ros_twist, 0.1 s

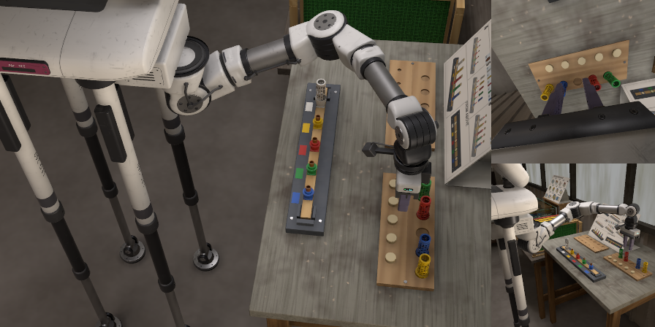R 764 -209 1030, -1 0 -100, -2 100 0, 36. Base. Camera 683 -1177 2352, -16 60 -78, 98 18 -7

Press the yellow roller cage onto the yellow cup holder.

twist: {linear: {x: 0.122, y: -0.195, z: -0.040}, angular: {x: 0.00, y: 0.00, z: 0.00}}
gripper: {position: 0.036}
cmd_vel: {linear: {x: 0.000, y: 0.000}, angular: {z: 0.00}}
